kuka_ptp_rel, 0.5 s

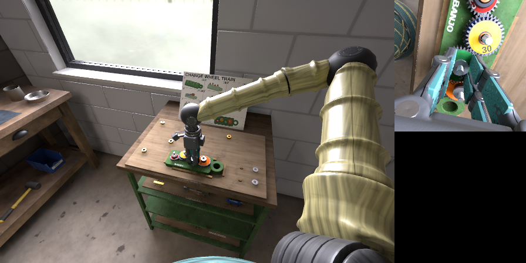R joints 121 58 45 123 94 67 14, 602 -290 76, 0 0 -100, 70 -71 0, 23. Torso joints 677. Base. Head -29 40. Camera 124 -43 676, 67 -38 -64, -49 -87 0

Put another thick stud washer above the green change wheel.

PTP_REL {A1 -0.04, A2 0.06, A3 -0.01, A4 -0.05, A5 0.04, A6 -0.03, A7 -0.12}
GRIP(38.0)
